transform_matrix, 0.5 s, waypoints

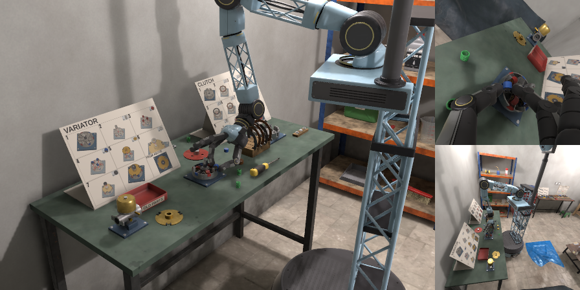R 511 190 56, 18 80 -57, 81 21 55, 17, tips 0 -21 176, 30 111 168, 0 19 178, -30 110 168. Camera -128 1570 832, 38 -82 -42, -91 -42 0
matrix: -0.559 0.810 0.177 0.511 0.558 0.210 0.803 0.190 0.613 0.548 -0.569 0.056; gripper: 0.017; thumb: 0.000 -0.021 0.176; index: 0.030 0.111 0.168; middle: 0.000 0.019 0.178; ring: -0.030 0.110 0.168

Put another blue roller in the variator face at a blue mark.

gripper: 0.022; thumb: 0.000 -0.025 0.175; index: 0.030 0.110 0.168; middle: 0.000 0.022 0.178
